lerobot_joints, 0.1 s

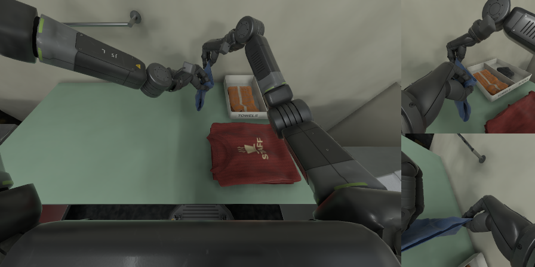R joints 71 7 -30 58 58 -70 -26, 675 -28 235, 17 21 -96, 60 76 27, 0, tips 17 38 126, 23 51 126, 9 51 127, -13 47 121, -28 49 110. L joints 125 23 -138 110 0 -24 167, 528 -25 234, 14 -62 -77, -95 15 -29, 0, tips 16 -42 123, 22 -56 125, 5 -52 125, -13 -49 122, -27 -51 110. Torso joints 295. Base. Head 0 54. Camera 86 -1 573, 55 0 -84, 0 -100 0
{"right_j1.pos": 70.7, "right_j2.pos": 7.4, "right_j3.pos": -30.5, "right_j4.pos": 57.8, "right_j5.pos": 58.3, "right_j6.pos": -70.1, "right_j7.pos": -26.4, "right_grip.pos": 0, "right_thumb_x.pos": 16.6, "right_thumb_y.pos": 38.3, "right_thumb_z.pos": 125.7, "right_index_x.pos": 23.4, "right_index_y.pos": 50.8, "right_index_z.pos": 125.8, "right_middle_x.pos": 8.6, "right_middle_y.pos": 50.7, "right_middle_z.pos": 127.4, "right_ring_x.pos": -12.5, "right_ring_y.pos": 46.9, "right_ring_z.pos": 121.3, "right_little_x.pos": -28.0, "right_little_y.pos": 48.5, "right_little_z.pos": 109.6, "left_j1.pos": 125.4, "left_j2.pos": 22.5, "left_j3.pos": -138.2, "left_j4.pos": 109.9, "left_j5.pos": -0.4, "left_j6.pos": -24.5, "left_j7.pos": 166.9, "left_grip.pos": 0, "left_thumb_x.pos": 15.9, "left_thumb_y.pos": -41.9, "left_thumb_z.pos": 122.6, "left_index_x.pos": 22.1, "left_index_y.pos": -56.1, "left_index_z.pos": 125.2, "left_middle_x.pos": 4.8, "left_middle_y.pos": -51.8, "left_middle_z.pos": 124.8, "left_ring_x.pos": -12.5, "left_ring_y.pos": -48.8, "left_ring_z.pos": 121.8, "left_little_x.pos": -27.1, "left_little_y.pos": -50.8, "left_little_z.pos": 109.6, "t1.pos": 295.4, "forward.pos": 0.0, "left.pos": 0.0, "turn_left.pos": 0.0, "pan.pos": 0.1, "tilt.pos": 54.3}

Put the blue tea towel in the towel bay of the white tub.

{"right_j1.pos": 70.7, "right_j2.pos": 7.4, "right_j3.pos": -30.5, "right_j4.pos": 57.9, "right_j5.pos": 58.2, "right_j6.pos": -70.2, "right_j7.pos": -26.3, "right_grip.pos": 0, "right_thumb_x.pos": 19.1, "right_thumb_y.pos": 72.7, "right_thumb_z.pos": 109.0, "right_index_x.pos": 18.9, "right_index_y.pos": 33.1, "right_index_z.pos": 118.1, "right_middle_x.pos": 5.4, "right_middle_y.pos": 38.4, "right_middle_z.pos": 120.9, "right_ring_x.pos": -12.5, "right_ring_y.pos": 47.2, "right_ring_z.pos": 121.2, "right_little_x.pos": -27.7, "right_little_y.pos": 49.2, "right_little_z.pos": 109.6, "left_j1.pos": 125.5, "left_j2.pos": 22.6, "left_j3.pos": -138.2, "left_j4.pos": 110.1, "left_j5.pos": -0.4, "left_j6.pos": -24.5, "left_j7.pos": 166.9, "left_grip.pos": 0, "left_thumb_x.pos": 18.5, "left_thumb_y.pos": -65.4, "left_thumb_z.pos": 111.3, "left_index_x.pos": 20.0, "left_index_y.pos": -39.9, "left_index_z.pos": 118.1, "left_middle_x.pos": 5.0, "left_middle_y.pos": -44.6, "left_middle_z.pos": 121.2, "left_ring_x.pos": -12.6, "left_ring_y.pos": -48.7, "left_ring_z.pos": 121.8, "left_little_x.pos": -27.1, "left_little_y.pos": -50.7, "left_little_z.pos": 109.6, "t1.pos": 295.4, "forward.pos": 31.8, "left.pos": -40.3, "turn_left.pos": -0.1, "pan.pos": 0.0, "tilt.pos": 54.3}
